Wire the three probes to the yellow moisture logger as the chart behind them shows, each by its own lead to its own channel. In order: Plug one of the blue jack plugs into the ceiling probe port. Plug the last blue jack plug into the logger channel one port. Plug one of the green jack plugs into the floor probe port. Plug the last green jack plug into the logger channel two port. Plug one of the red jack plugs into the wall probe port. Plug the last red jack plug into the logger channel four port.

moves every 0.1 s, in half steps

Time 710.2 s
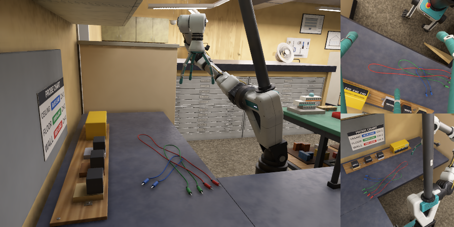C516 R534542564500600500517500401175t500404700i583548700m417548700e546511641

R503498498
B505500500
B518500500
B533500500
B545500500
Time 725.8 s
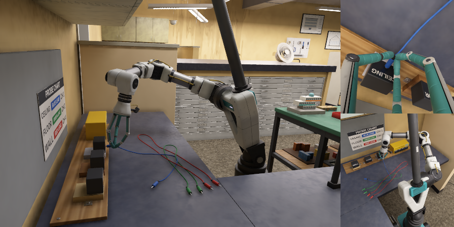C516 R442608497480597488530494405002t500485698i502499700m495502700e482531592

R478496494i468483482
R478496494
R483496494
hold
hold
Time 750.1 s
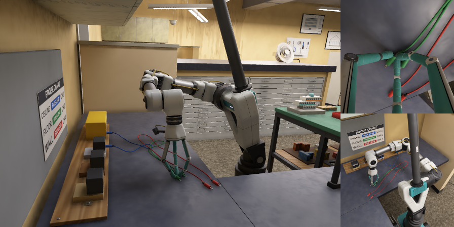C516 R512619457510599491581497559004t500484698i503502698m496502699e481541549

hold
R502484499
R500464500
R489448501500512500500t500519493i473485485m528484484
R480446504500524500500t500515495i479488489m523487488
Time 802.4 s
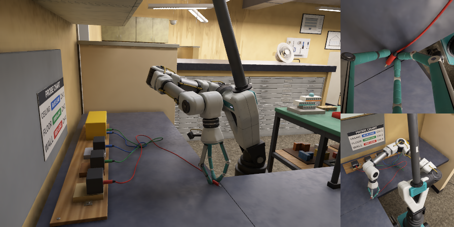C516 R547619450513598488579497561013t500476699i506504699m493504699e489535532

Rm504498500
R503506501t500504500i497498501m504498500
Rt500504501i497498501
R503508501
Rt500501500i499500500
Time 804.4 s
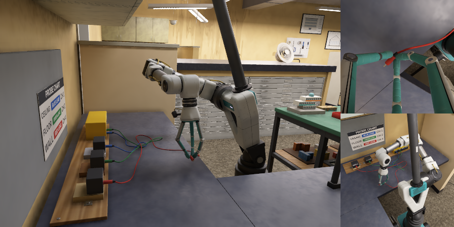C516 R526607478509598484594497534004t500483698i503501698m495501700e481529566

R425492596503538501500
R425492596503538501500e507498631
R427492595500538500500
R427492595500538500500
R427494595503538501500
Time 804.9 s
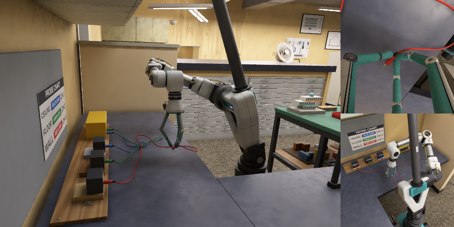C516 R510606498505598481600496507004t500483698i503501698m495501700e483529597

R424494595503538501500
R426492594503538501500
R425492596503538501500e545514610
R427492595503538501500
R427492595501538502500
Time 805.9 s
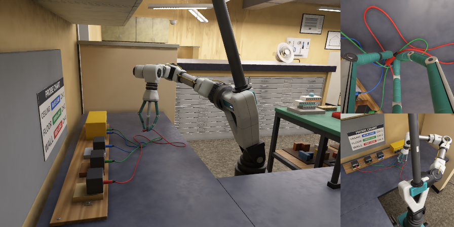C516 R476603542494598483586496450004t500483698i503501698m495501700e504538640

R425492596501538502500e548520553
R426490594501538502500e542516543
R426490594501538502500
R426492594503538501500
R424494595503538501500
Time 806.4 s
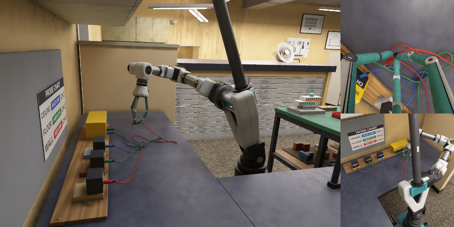C516 R456602567489598486566496425004t500483698i503501698m495501700e514541649

R426492594503538501500
R425492592501538502500
R421498588501538502500e509506509
R415508577501536502500e493502495
R411526550501530502500e477504483
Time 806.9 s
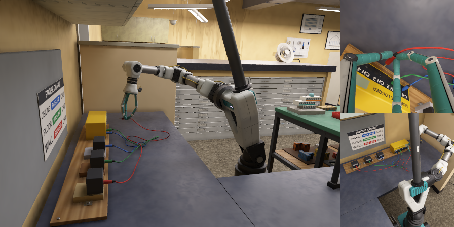C516 R438602587486598489541496409004t500483698i503501698m495501700e517543652

R411540522501522502500e460504469
R425544501t500517495i477487488m526487487
R445536492501506502500t500519494i474486486m529485485
R470520491t500522492i471484483m532483482
Rt500515495i479488489m524487488
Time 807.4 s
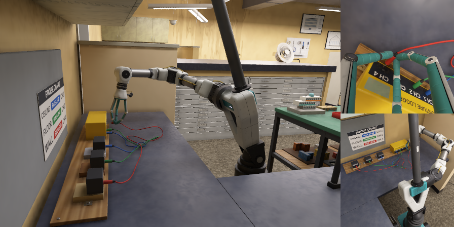C516 R424610588485598491534496406003t500483698i502501698m495501700e509544646

hold
hold
hold
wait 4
R497500495499494503500
R492502490498488505500
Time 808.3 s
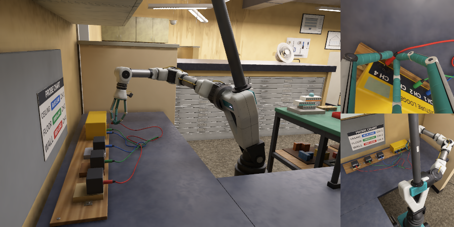C516 R424611588484598491534497406004t500483698i503501698m495501700e509544646

R491502491498488505500
R492500493
R495498496
R495498496
R495496496
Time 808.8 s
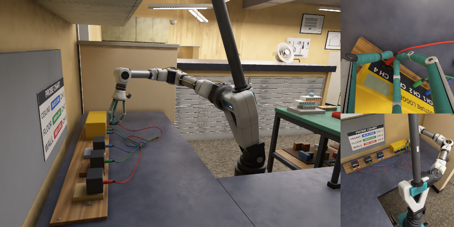C516 R422612586483598489540497408004t500483698i503501698m495501700e508545646

R495496496
hold
R499496498
Rt500518494i476486487m528486485
Rt500520493i473485485m531484483
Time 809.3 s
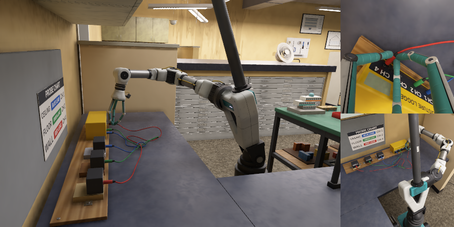C516 R421612586483598489540497408004t500483698i503501698m495501700e507544645

Rt500523492i470483483m533482481
hold
R496496497
R491496496t500522492
R491496496499500503500
R493496495500500504500
R501496497499500507500
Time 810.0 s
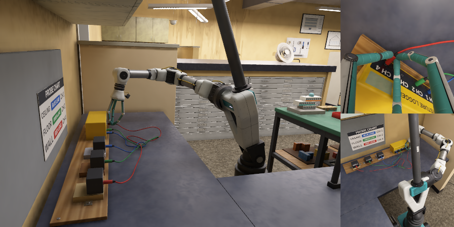C516 R420612586482598489540497408003t500484698i503501698m496502699e507545644

R506496499
R506496499498500505500
hold
Rt500515495i478488489m525487487
Ri479488489
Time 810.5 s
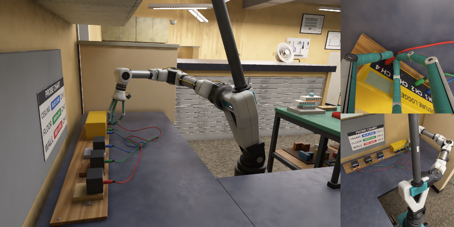C516 R420611586479597488540498408003t500484698i502501698m495501700e508545646

hold
Rt500491500i505503501m498503500
hold
Rt500492499m498503500
Rt500493500
Rt500496501
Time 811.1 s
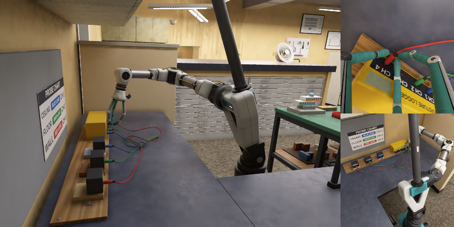C516 R420611586479597488540498408016t500473697i507504699m493504700e509545646

Rt500498502
hold
hold
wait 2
R507498501496512497500t500504500i496498500m505497500
R513498502494522494500
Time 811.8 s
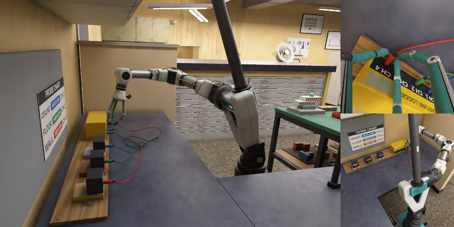C516 R420611586479597488536496407014t500473699i506503700m495503700e509545646

R514500504495520496500t500504501i496498500
R512500505t500504500
Rt500505500
R505498504t500505500i494497499m507497499
Rt500505500m507497499
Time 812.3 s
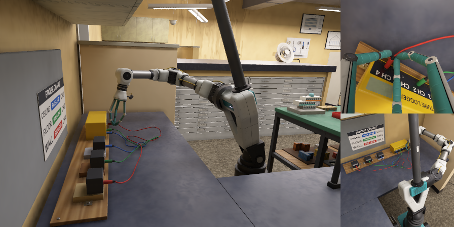C516 R422612587480597488530494405008t500480699i504502700m495502701e510546647

Rt500505500i494497499
Rt500505500m506498498
R501498497t500501500
Rt500507498i487494495m514493494
R498496497t500512496i481490491m521489491
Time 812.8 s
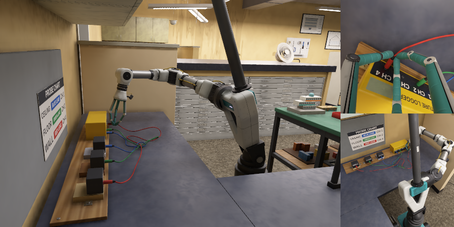C516 R422612587480597488530494405004t500484699i504501701m496501701e510546647

R495496496t500514495i478489489m523488489
R493494495t500514495i477489489
R489494492t500516494i474488487m525487487
R483492491t500518493i471486485m527485485
R481494490t500520492i469485483m529484483
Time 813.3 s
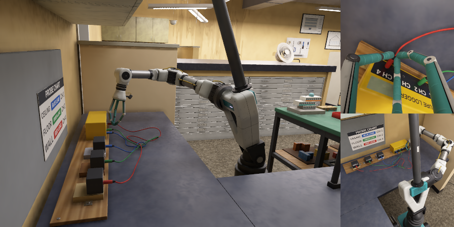C516 R421612587481597488530494405001t500486698i505500701m499501701e509545646

R481494490t500522491i466483481m532482481
R481494490i465483481
R483494491t500521492
hold
hold
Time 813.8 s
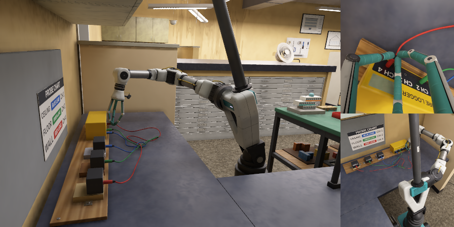C516 R419612586481598488529494405002t500487698i508500701m501501700e507545645

hold
R495496496
R502498499
R507500501
R508500502
R507500501
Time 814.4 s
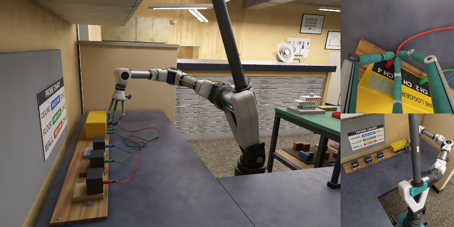C516 R420612587480597488530494405002t500487698i507499701m501501700e508545646

hold
hold
Rt500492500i493501496m501499497
Rt500494499i501505498m494502499
Rt500494498i500505498m494503499
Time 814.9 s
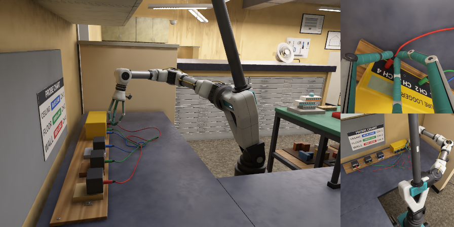C516 R420612587480597488530494405006t500482697i506501700m497501699e509546646

Rt500492500i501503500m496503500
Rt500495502m496502501
Rt500498502m495502501
Rm495502501
Rm499500500
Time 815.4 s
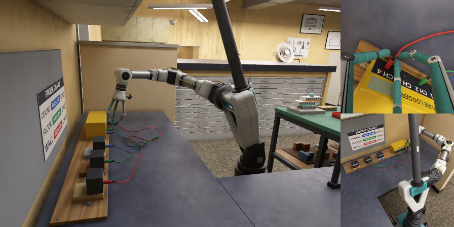C516 R420612587480597488530494405016t500476698i508504700m490506700e509546647

Rm502499500
Rt500500501
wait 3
R510480501t500505500i509505500m492504499
R523462504t500499500i514508500m487507499
R544446510500500500500t500492500i517510500m484509500e524488519
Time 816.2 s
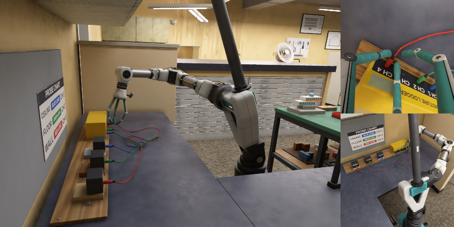C516 R422608587480597488530494405030t500477699i518510700m482510699e510545647

R565442514501500497500t500485500i516509500m484509500e535484526
R579440518504500495500i511506500m489507500
R583438518506500494500m494504500
R579434515506500494500
R570434514
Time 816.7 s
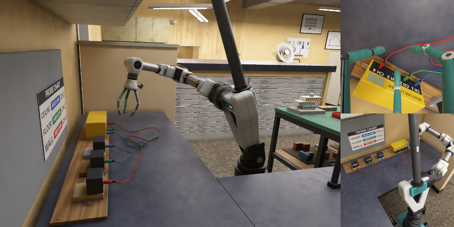C516 R438596591482598490530496405059t500464699i531518700m469518700e519542654

R554442511504500495500
R538454506
R523472504
hold
hold
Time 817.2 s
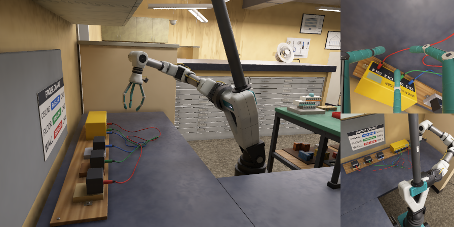C516 R446588593484598492530497405059t500464699i532518700m469518700e522541655

hold
hold
hold
hold
hold
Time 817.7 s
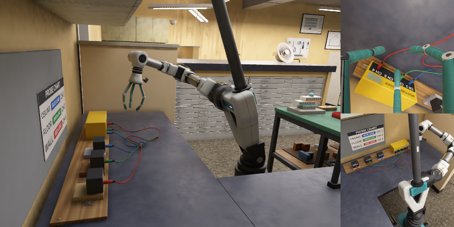C516 R446588593484598492530497405059t500464699i532518700m469518700e522541655

hold
hold
hold
hold
hold
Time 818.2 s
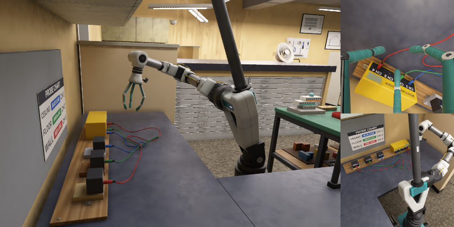C516 R446588593484598492530497405059t500464699i532518700m469518700e522541655

done
